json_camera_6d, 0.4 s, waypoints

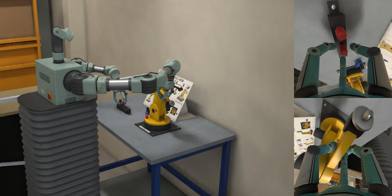R 103 -1 2387, -20 78 59, -85 17 -51, 16, tips 0 -26 146, 8 9 142, -7 9 142. L -177 29 2847, 29 93 24, 56 -37 74, 42, tips 0 29 147, 25 -14 147, -25 -15 147. Base. Camera 1059, 1 -94 -34
{"right": {"position": [0.103, -0.001, 2.387], "rotation": [0.495, 0.599, -0.630, -0.847, 0.168, -0.505], "gripper": 0.016, "thumb": [0.000, -0.026, 0.146], "index": [0.008, 0.009, 0.142], "middle": [-0.007, 0.009, 0.142]}, "left": {"position": [-0.177, 0.029, 2.847], "rotation": [-0.774, 0.077, 0.628, 0.563, -0.369, 0.739], "gripper": 0.042, "thumb": [0.000, 0.029, 0.147], "index": [0.025, -0.014, 0.147], "middle": [-0.025, -0.015, 0.147]}, "base": [0.000, 0.000, 0.000]}

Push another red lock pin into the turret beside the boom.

{"right": {"position": [0.100, -0.008, 2.390], "rotation": [0.505, 0.607, -0.614, -0.840, 0.180, -0.512], "gripper": 0.001, "thumb": [0.000, 0.005, 0.129], "index": [-0.012, -0.007, 0.124], "middle": [0.013, -0.007, 0.124]}, "left": {"position": [-0.179, 0.029, 2.848], "rotation": [-0.774, 0.079, 0.628, 0.563, -0.369, 0.740], "gripper": 0.042, "thumb": [0.000, 0.029, 0.147], "index": [0.025, -0.015, 0.147], "middle": [-0.025, -0.015, 0.147]}, "base": [0.000, 0.000, 0.000]}
